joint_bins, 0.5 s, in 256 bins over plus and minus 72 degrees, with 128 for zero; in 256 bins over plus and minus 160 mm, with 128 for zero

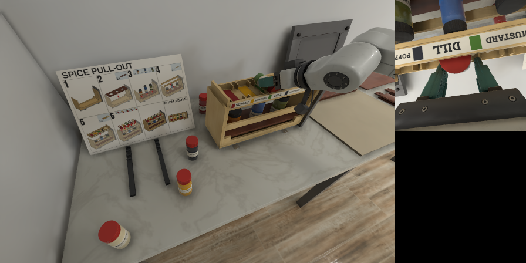R joints 83 89 -90 102 -116 38 -149, 906 -235 229, 84 1 -54, -1 100 0, 50. Torso joints 380. Base. Head -20 46. Camera 518 167 503, 65 -24 -72, -34 -94 0

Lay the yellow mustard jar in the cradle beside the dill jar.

130 139 135 129 143 132 124 136 128 128 128 128 128 128
